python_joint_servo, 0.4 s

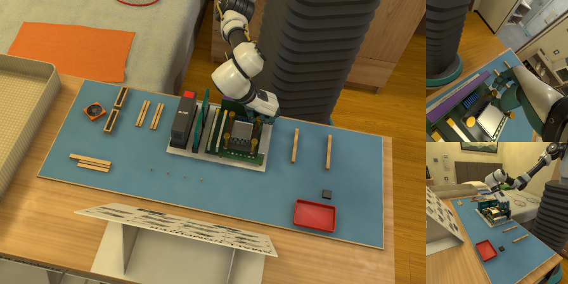R joints 24 29 88 68 -107 -77, 446 -310 99, 1 0 -100, 1 100 0, 20, tips 15 29 124, 24 65 125, 6 65 126, -10 41 66, -22 39 59. Torso joints 454. Base. Camera 1174 -599 1113, -54 12 -83, 14 99 5
arm.servo_j([0.412, 0.510, 1.536, 1.183, -1.872, -1.350])
arm.gripper.move(0.020)
arm.move_thumb(0.015, 0.029, 0.124)
arm.move_index(0.024, 0.065, 0.125)
arm.move_middle(0.006, 0.065, 0.126)
arm.move_ring(-0.010, 0.041, 0.066)
arm.move_little(-0.022, 0.039, 0.059)
torso.move(0.454)
base.move(0.000, 0.000, 0.000)

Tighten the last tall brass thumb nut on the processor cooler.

arm.servo_j([0.439, 0.494, 1.503, 1.172, -1.925, -1.406])
arm.move_index(0.024, 0.064, 0.125)
arm.move_middle(0.006, 0.065, 0.125)
arm.move_ring(-0.010, 0.041, 0.065)
arm.move_little(-0.022, 0.040, 0.059)
